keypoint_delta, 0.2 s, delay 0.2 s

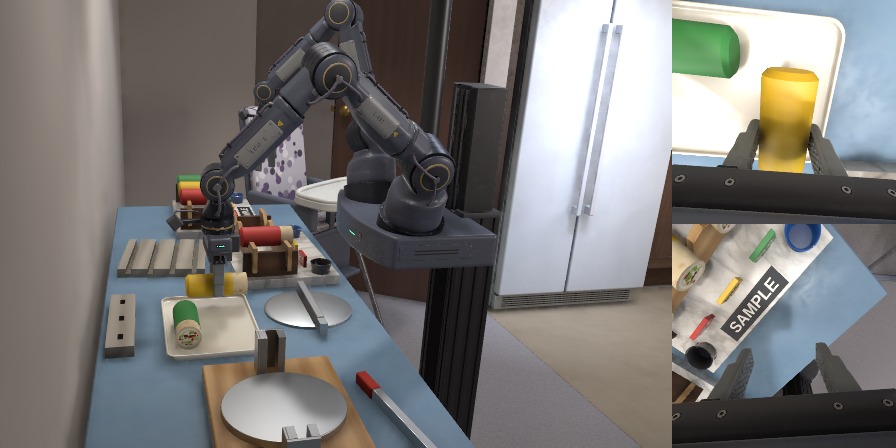R -192 419 1976, 0 100 0, 45 0 89, 65. L -219 535 1285, 0 100 0, -29 0 96, 47. Base. Camera 590, 2 29 96, 100 -6 0

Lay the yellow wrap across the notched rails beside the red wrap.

R500500500 L507408535500499497498499505 B500500500
